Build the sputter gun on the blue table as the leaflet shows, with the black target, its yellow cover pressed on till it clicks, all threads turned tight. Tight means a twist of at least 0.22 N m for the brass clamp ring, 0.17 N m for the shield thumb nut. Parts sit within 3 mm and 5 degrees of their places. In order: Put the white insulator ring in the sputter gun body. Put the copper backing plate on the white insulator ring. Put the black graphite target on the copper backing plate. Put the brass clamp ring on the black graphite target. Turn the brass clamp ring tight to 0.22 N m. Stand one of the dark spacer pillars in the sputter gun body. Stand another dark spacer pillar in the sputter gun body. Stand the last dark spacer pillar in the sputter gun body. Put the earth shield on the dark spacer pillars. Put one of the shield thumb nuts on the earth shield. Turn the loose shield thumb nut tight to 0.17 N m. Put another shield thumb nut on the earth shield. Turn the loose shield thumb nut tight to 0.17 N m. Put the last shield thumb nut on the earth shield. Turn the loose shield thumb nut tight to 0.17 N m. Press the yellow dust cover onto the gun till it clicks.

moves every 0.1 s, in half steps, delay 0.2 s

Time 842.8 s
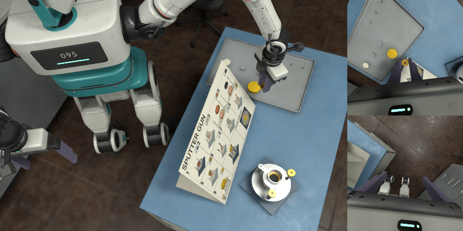C564 R390697311500600500400500490128e319642335 L556752390500600501549501413024e515622397

L484484379498436498500e480504448
L480486382498436498500e483508458
L478488382498436500500e485512457
L478486382498434500500e491516459
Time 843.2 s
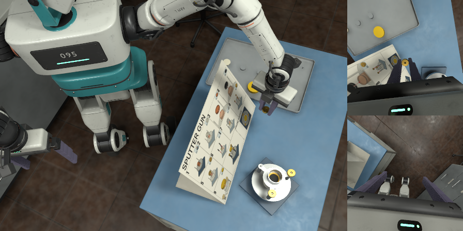C564 R390697311500600500400500490128e319642335 L553749363500600501584500446024e510623383

L476486382498434500500e496522464
L476488384498436500500e500528466
L479492392498442500500e504534465
L483498405498448500500e504536467
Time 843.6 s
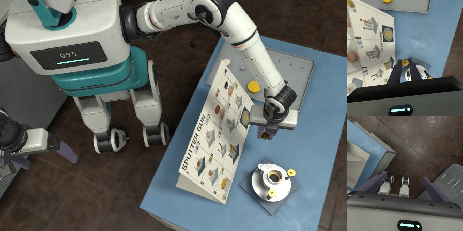C564 R390698311500600500400500490128e319642335 L548746337500600501600500491024e508628374

L489512441498466500500e510532479
L495520472498484500500e515524494
L499514492
hold
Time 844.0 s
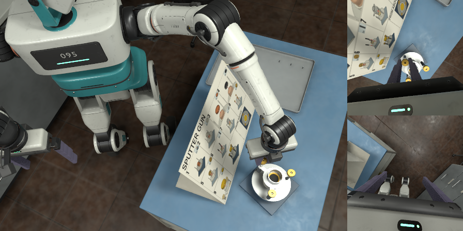C564 R390697311500600500400500490128e319641335 L545747320500600501597500523024e510635369

L500500500
hold
L500502500500498500500
L500504500500488500500e504504502
